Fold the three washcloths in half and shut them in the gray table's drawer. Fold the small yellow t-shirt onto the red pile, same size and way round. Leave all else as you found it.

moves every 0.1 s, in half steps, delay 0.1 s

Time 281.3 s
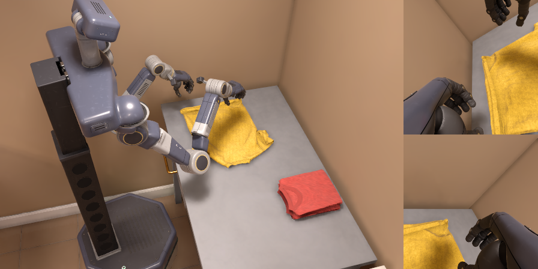C547 R531801582511598516558480579035t515522624i521571625m504571625r488572622l473573610e492797489 L480808604506600503414506449034t515478624i521428625m504428625r487428621l473427609e409815562

R476486436495510505500 L498484494501520502500
R478488436493510506500 L498484494501520502500
R478488436493510506500 L498486494499520502500
R476488436493510506500 L500486494499520502500e536486488
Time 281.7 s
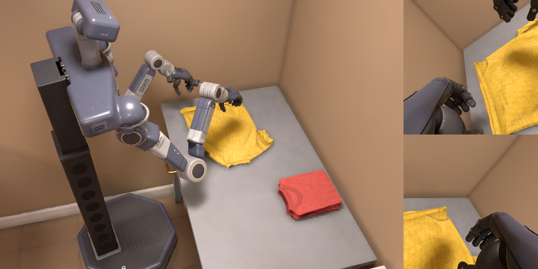C547 R527798567509599512565485575035t515522624i521571625m504571625r488572622l473573610e489800483 L480805603504600502407505462034t515478624i521428625m504428625r487428621l473427609e416812560

R475488434493512506500 L500486494499520502500
R477488434493512506500 L500484494499520502500
R478488436495510504500 L501484496501520502500
R476488436495510504500 L499486496501518502500
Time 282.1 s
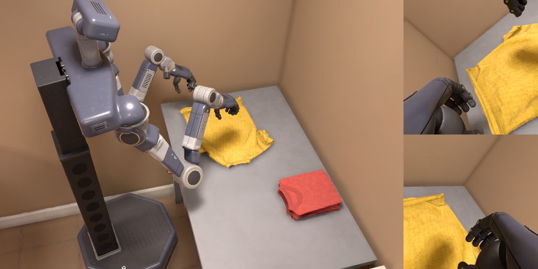C547 R522796552506600508572490569035t515522624i521571625m504571625r488572622l473573610e485803479 L480802602503600501403503477034t515478624i521428625m504428625r487428621l473427609e424809559

R475488434493510506500 L498486494499518502500
R478486436493510506500e498500478 L500484494499520502500
R478488436493512506500 L501486496499520502500
R477488434493512506500 L498486494499520502500
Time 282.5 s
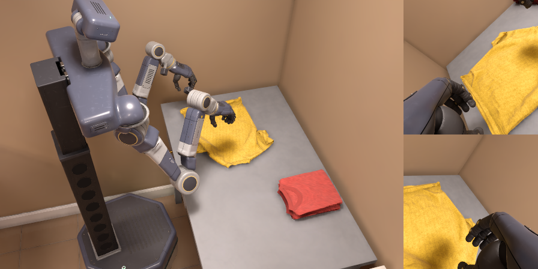C547 R517793538503600503578496563035t515522624i521571625m504571625r488572622l473573610e483804474 L481799600501600500400501492034t515478624i521428625m504428625r487428621l473427609e431806560

R475488434495510505500 L499484496500520500500e542468480
R480490452495508504500 L499488496500514500500e544456457
R492496477 Le524470468
R498498494 L498498499501502502500
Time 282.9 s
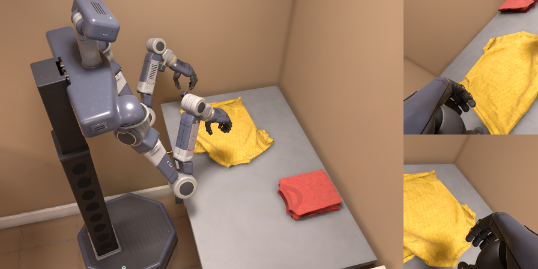C547 R514791527500600500581500558035t515522624i521571625m504571625r488572622l473573610e482804471 L481797599500600500400500502034t515478624i521428625m504428625r487428621l473427609e438800555

hold
R497498503
hold
hold
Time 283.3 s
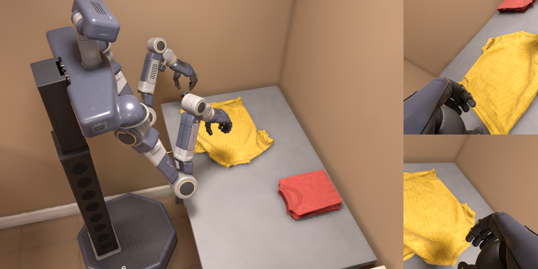C547 R514791527500600500581500558035t515522624i521571625m504571625r488572622l473573610e482804471 L481797600499600500400499503034t515478624i521428625m504428625r487428621l473427609e438800555

R497500503 L498500501
hold
L497500503
hold
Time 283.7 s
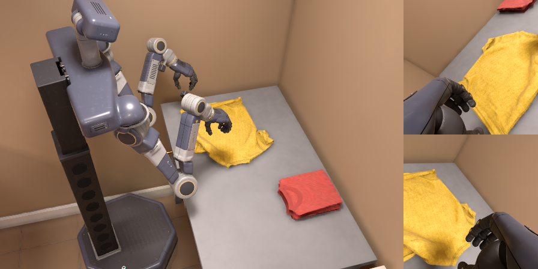C547 R514792528500600500581500558035t515522624i521571625m504571625r488572622l473573610e482804471 L481797600499600500400499503034t515478624i521428625m504428625r487428621l473427609e438800555

hold
R487510504500504500500 L515516500502496499500t500505500i500495500m500495500r500495500l500495500
R477520506500508500500 L534534501506490500500
R472524506500510500500 L540542501508488500500t500511500i500489500m500489500r500489500l500491500
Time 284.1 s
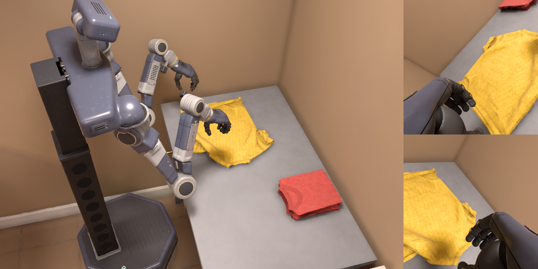C547 R511794528500600500583500556035t515522624i521571625m504571625r488572622l473573610e479806472 L485800600499600502400499499041t515481624i521425625m504425625r487425621l473423609e435802554

R472526506500508500500 L540540501508488500500t500504500i500497500m500497500r500497500l500496500
R472526506500508500500 L540540501508488500500t500510500i500491500m500491500r500490500l500490500
R472526506500510500500 L540542501508488500500t500503500i500498500m500498500r500497500l500496500
R472524506500510500500 L540540503508490500500t500510500i500489500m500489500r500489500l500493499
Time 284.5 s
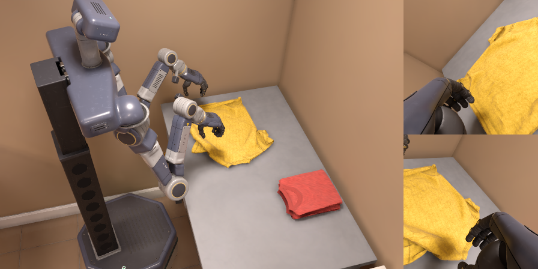C547 R505801530500600500587500549035t515522624i521571625m504571625r488572622l473573610e470811473 L495811601498600509401499489059t515490624i521416625m504417625r487415621l473413610e428805553

R475524507500508500500 L540540503508490500500t500502500i500498500m500498500r500498500l500500499e488504493
R475526507500508500500 L540540501508488500500t500510500i500490500m500490500r500491500l500493498
R472526506500510500500 L540540501508488500500t500503500i500498500m500498500r500498500l499495498
R472524506500510500500 L538540502508488498500t500511500i500490500m500489500r500490500l499488495
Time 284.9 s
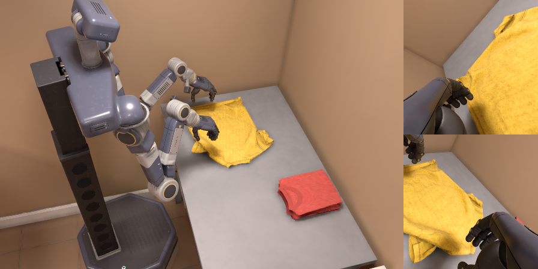C547 R500806531500600500590500544035t515522624i521571625m504571625r488572622l473573610e460815475 L503819601496599514402499481074t515498624i521408625m504409626r487408622l473411609e426806552

R473524508500508500500 L536542502506490498500t501514499i500486499m500485500r500486500l499486493
R475522509500508500500 L532542503504494499500t501513499
R478518510499508498500 L529542506502498499500r500491500
R478516510499506498500 L523540508l499494497
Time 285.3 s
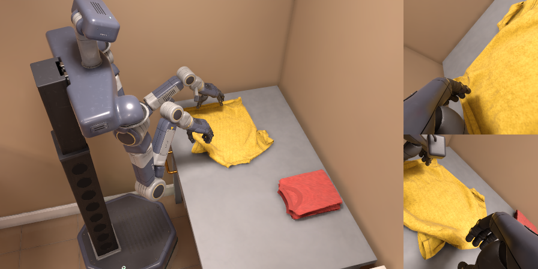C547 R496810533500600500593500538035t515522624i521571625m504571625r488572622l473573610e448817477 L511828602496599517403500476096t515511623i521394624m504394626r487394622l473400605e426806553

R480514510500506500500 L519536507t500501500
R484512509500506500500 L512530507
R487510506500506500500 L508524508
R487508506 L505518509e504498499
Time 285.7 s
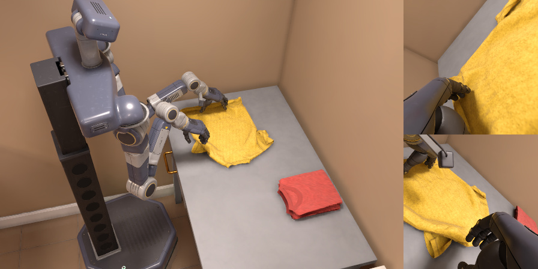C547 R492813535500600500594500533035t515522624i521571625m504571625r488572622l473573610e440818479 L514835604496599517403500477096t515512623i521394624m504394626r487393622l472396602e427806554

R491504505500504500500 L500514508
R494502502 L497508505
hold
L498498501
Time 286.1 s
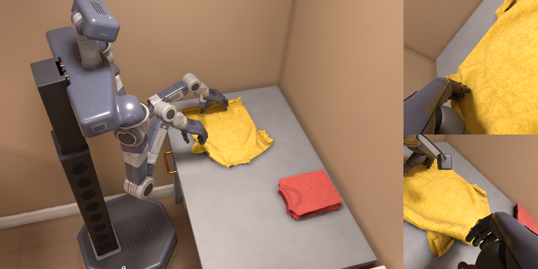C547 R491814535500600500595500532035t515522624i521571625m504571625r488572622l473573610e439818479 L515838605496599517403500477096t515512623i521394624m504394626r487393622l472396602e427806554

hold
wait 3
R499500498
hold
hold
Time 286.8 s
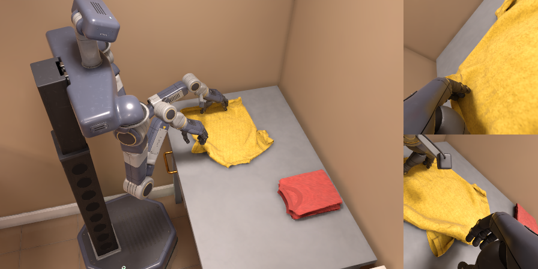C547 R491814535500600500595500532035t515522624i521571625m504571625r488572622l473573610e438818479 L515838605496599517403500477096t515512623i521394624m504394626r487393622l472396602e427806554

hold
L496498509
L495498518
L493500521
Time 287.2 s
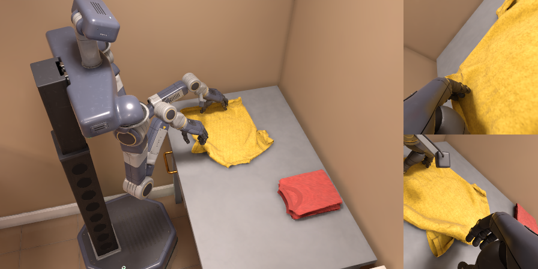C547 R491814535500600500595500532035t515522624i521571625m504571625r488572622l473573610e438818479 L514837607496599517403500477096t515512623i521394624m504394626r487393622l472396602e428806555

L493500521
L492498523
L491498521
L493500521
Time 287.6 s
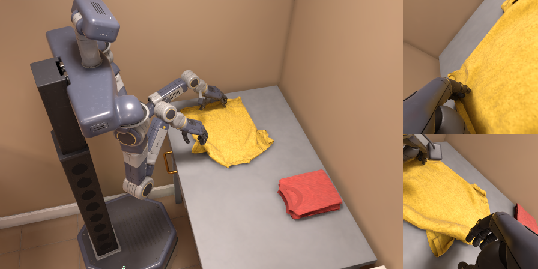C547 R491814535500600500595500532035t515522624i521571625m504571625r488572622l473573610e438818479 L513837612496599517403500477096t515512623i521394624m504394626r487393622l472396602e429807557

L494500522
L493498521
L491498521
L493498521
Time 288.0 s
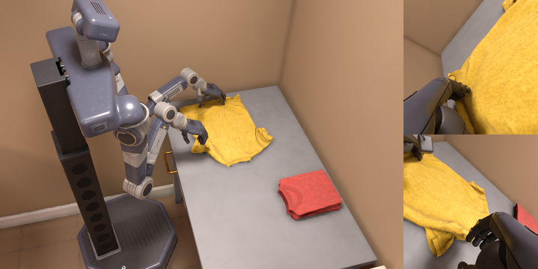C547 R491814535500600500595500532035t515522624i521571625m504571625r488572622l473573610e438818479 L512837617496599517403500477096t515512623i521394624m504394626r487393622l472396602e430806559

L493500521m500500499
L493500521
L492498523
L492498523
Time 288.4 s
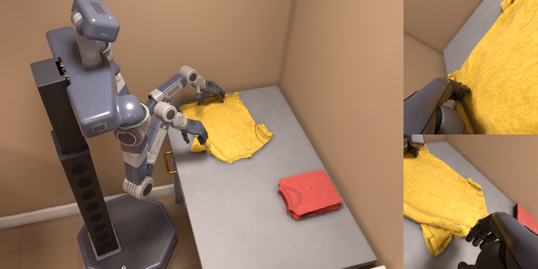C547 R491814535500600500595500532035t515522624i521571625m504571625r488572622l473573610e438818479 L511838622496599517403500477096t516512623i521394624m504394625r487393622l472396602e431806561

L493496519
L491482513e512492499
L489468505m500499501
L490462501m500500501
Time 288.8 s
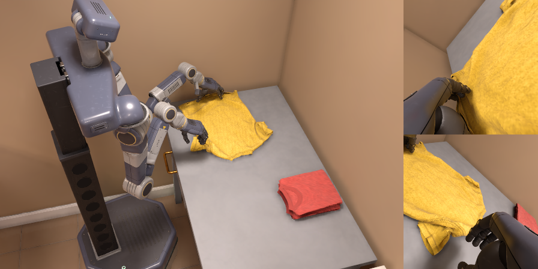C547 R491814535500600500595500532035t515522624i521571625m504571625r488572622l473573610e438818480 L509834625496599517403500477096t515512623i521394624m504394625r487393622l472396602e433805561

L487460499t500494501i500504501m500506500r500505500l500503502
L478462489498504499500i500505501m500506500
L469464478494508500500t500492501i500508501m500508500r500509500l500506503
L463466473492510500500t499493500m500505500r500510500l500508504
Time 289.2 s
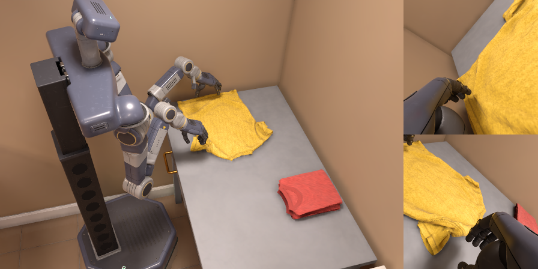C547 R491814535500600500595500532035t515522624i521571625m504571625r488572622l473573610e438818480 L505826622497599515402500479091t515506624i521400625m504399625r487398622l472399604e433805560

L462466475491510498500t500490500i500508500m500509500r500511500l500506503
L464466475491508498500t500489500i500511500m500512500r500511500l500507503
L464464475492508500500t500495501i500502500m500502500r500504500l500504502e502496491
L463466473492508500500t500484500i500508500m500505500r500505500l500506502e504494493
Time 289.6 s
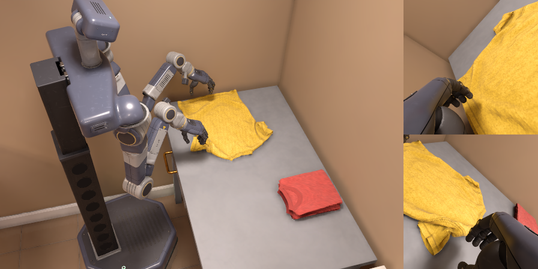C547 R491814535500600500595500532035t515522624i521571625m504571625r488572622l473573610e438818480 L497818616499600509401500486069t515495624i521411626m504410625r487411622l472408608e432806559

L466468476492508500500t500495500i500505500m500506500r500504500l500505501e505496495
L479480485494506500500t500493500i500510500m500512500l500505501
L493492496t500499500i500504500m500505500r500504500l500501499
L498498501500500500500i500504500m500505500r500505500l499499499
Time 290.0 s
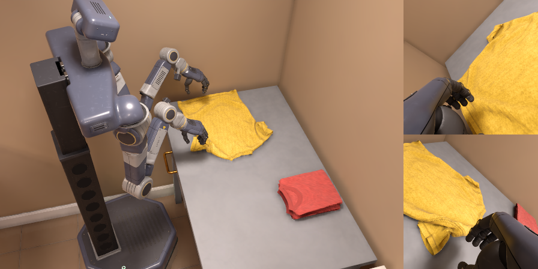C547 R491814535500600500595500532035t515522624i521571625m504571625r488572622l473573610e438818480 L493814613500600505400500490054t515487625i521418626m504418625r487415622l473417611e432805559

Lt500495499i500503499r500505500l499501498
Lt501483497i500510499m500506499
L498500499t500496500i500503500m500502500l499500498
R498504501e506506498 L498504499t500505500i500499500m500499500l500499499
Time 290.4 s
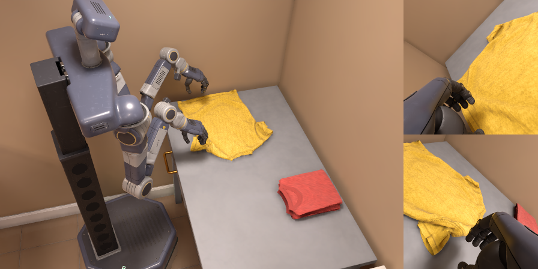C547 R491814535500600500595500532035t515522624i521571625m504571625r488572622l473573610e438818480 L493814613499600505400500490037t516476623i521425625m504423625r487420622l473418609e432805559

R498518501e506518498 L498518499t499510501m500498500e502518499
R498534499e500534500 L500534500m500499500e502534499
R498544499e488542503 L500544500e500542500
R498546499e481542505 L498546501e498544501
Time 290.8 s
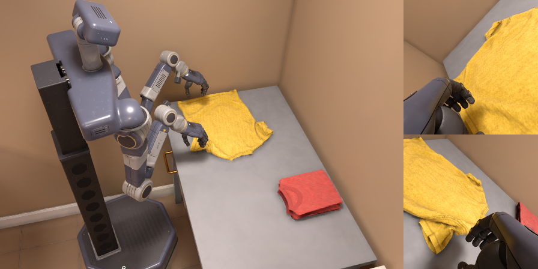C547 R491821535500600500595500532035t515522624i521571625m504571625r488572622l473573610e436824480 L493821613499600505400500490049t515485624i521421625m504421625r487420622l473418609e432812559

R499542498e498542501 L498540499e500542500
R498528499e527538492 L498528499e506534500
hold
hold
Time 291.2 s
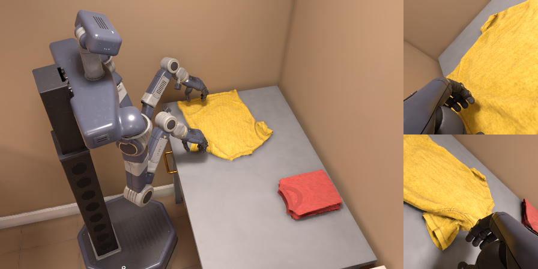C547 R491827535500600500595500532035t515522624i521571625m504571625r488572622l473573610e439831479 L493827613499600505400500490049t515485624i521421625m504421625r487420622l473418609e432819559

R498500501
hold
hold
R500504515500498500500 L477504498500492500500t500499500r500503500l500503500
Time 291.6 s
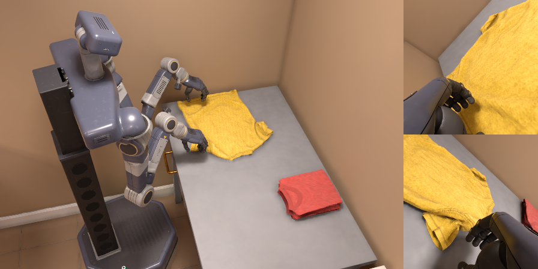C547 R491827535500600500595500532035t515522624i521571625m504571625r488572622l473573610e438831480 L493827613499600505400500490049t515485624i521421625m504421625r487420622l473418609e432818559

R500508531 L456508498502482499500t500493500i500503500m500502500r500505500l500506500
R500508537500498500500e582494488 L448510500502478499500t500496500m500503500r500503500l499504500
R500508537500496500500 L448510500501478502500t500495500i500505500m500505500r500506500l499505500
R501512535 L452512499501480502500t500497500i500504500m500505500l500504500
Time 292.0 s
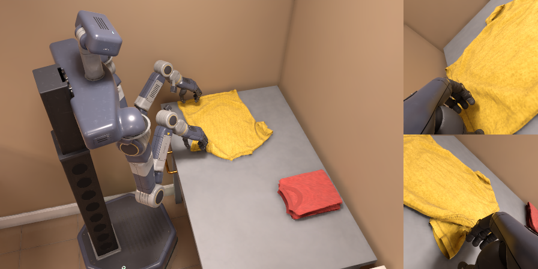C547 R492829543500600500594500534035t515522624i521571625m504571625r488572622l473573610e452830478 L483829613498600506403500476042t515481624i521424625m504424625r487425622l472423609e421823558

R502516531500498500500 L458516499502482501500t500497500i500504500m500505500l500503500
R501520525502498499500 L466522499500488500500t500494499m500501500
R500524516 L475526499t501484497i500508499m500503499e443516518
R500524508 L484524500t500497500i500502500m500501500e453512519
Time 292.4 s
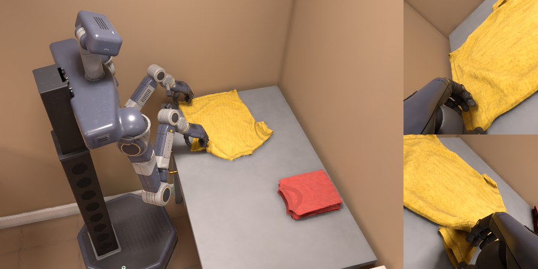C547 R492834548500600500594500535035t515522624i521571625m504571625r488572622l473573610e453830478 L476834613498600506406500467030t515474623i521429625m504428625r487428622l472426609e407828561

R501522504 L491522498t501491498i500506499m500505499e462510521
R501520502 L496518499t499509502i500497501m500500501e470508519
R498516501 L498514499e477506515
hold
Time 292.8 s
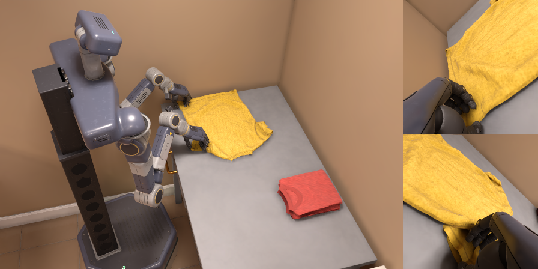C547 R493838549500600500594500535035t515522624i521571625m504571625r488572622l473573610e446831478 L475838613498600506406500467029t515474624i521430625m504430625r487428622l472426609e400830565

R498502499 L498502499m500499500
L500502500i500498500
hold
hold
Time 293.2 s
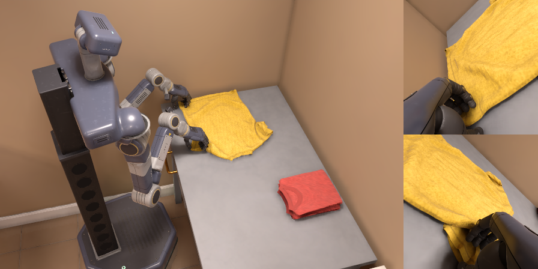C547 R493838549500600500594500535035t515522624i521571625m504571625r488572622l473573610e445831478 L475838613498600506406500467033t515478625i521430625m504429625r487428622l472426609e400830565

L498504501i500497500
R499504498m501500501 L498506501
Li500497501
Li500497501
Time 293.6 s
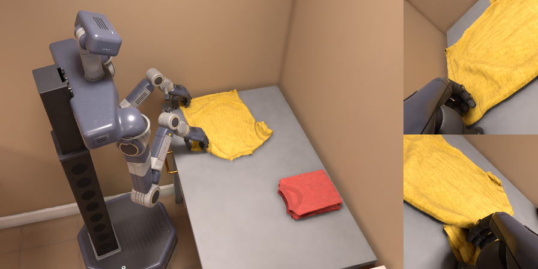C547 R493838549501600501594499535035t515522624i521571625m504571625r488572622l473573610e444831478 L474838613498600506406500467033t515478625i521430625m504429625r487428622l472426609e399830566

Li500497501
L500506500501500502500
Rm499501501 Li500496501
Rt500503500i500498500m499498500r500498500l500498500 Lt500498500i500500501m500502500r500502500l500503500
Rt501510498i500496499r500494500l500495500 Lt501493499i500501500m500501500r500506500l500506500
Rt501521495i500490498m500494499 Lt501487497i500504499m500503499l500506500
Rt502525492i500487497m500493498r500495500l500495500 Lt500499500i500500501m500501500r500500499l500500501
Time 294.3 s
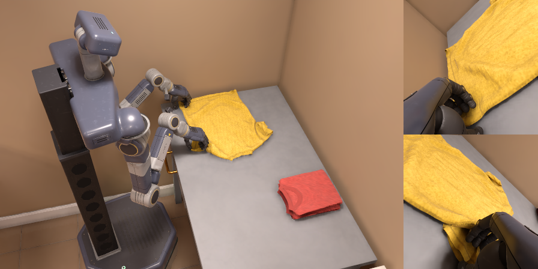C547 R493839549501600500594499535027t516527624i521569625m504569625r488568622l473570610e444831478 L475838613498600506406501467028t515474624i521431625m504430625r487432622l472430609e399830566

Rt502521493i500488497m500493498r500497500 Lt500501501i500502501m500503501r500500499l500500501
Ri500492498m500494499r500496500l500496500 Lt500498500i500501500m500501500r500502500l500502500
Rt500501501i500497500m500497500l500496500 L498506501t502483495i500508498m500505499r500504500l500505499
Rt499497502i500498500m500499501r500496500l500496500 Lt500501500i500501500m500501500r500500501l500500499
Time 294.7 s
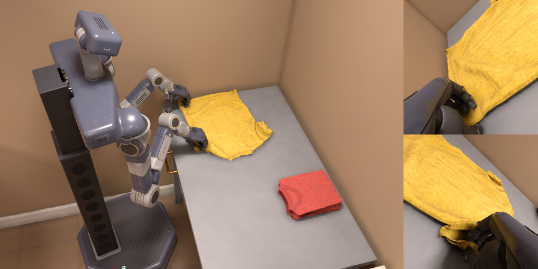C547 R493839549500600500594500535000t517546619i521560623m504562623r488563622l473566610e444831478 L475838613499600506406501467022t515470624i521432625m504432625r487434622l472432610e399830566

Rt499494503i500499501r500497500l500496500 Li500500501r500498500
Rt499493503i500500501r500497500l500497500 L498504499r500498500
Ri500501501m500500501 Lt500501500m500501500r500505500l500505500
Rt499494502i500503501m500501501r500501500l500502500 Lt501488497i500503499m500503499
